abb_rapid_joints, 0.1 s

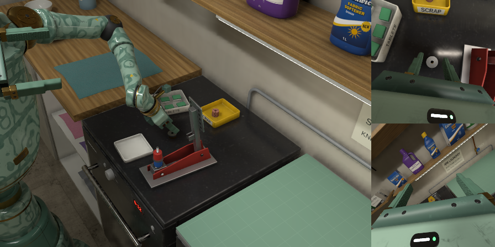R joints 83 47 -31 133 -136 76 41, 426 -109 608, 73 68 -8, 62 -70 -37, 110. L joints 59 63 -88 108 54 -90 -46, 452 411 55, 40 43 -81, 71 -70 -2, 48. Torso joints 412. Base. Camera 878 -618 973, -26 73 -63, 94 35 1
T_ROB_R: MoveAbsJ [83.1,47.5,-31.4,133.0,-136.5,76.4,41.3], vmax, fine, tool0;
T_ROB_R: g_MoveTo 110.0;
T_ROB_L: MoveAbsJ [58.7,63.1,-88.5,108.4,54.0,-90.3,-45.8], vmax, fine, tool0;
T_ROB_L: g_MoveTo 48.1;
Set_torso [412.4];
Set_base [0.0,0.0,0.0];

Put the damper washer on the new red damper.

T_ROB_L: MoveAbsJ [58.3,62.7,-88.6,107.8,53.4,-89.9,-45.7], vmax, fine, tool0;
Set_base [0.0,0.1,0.0];
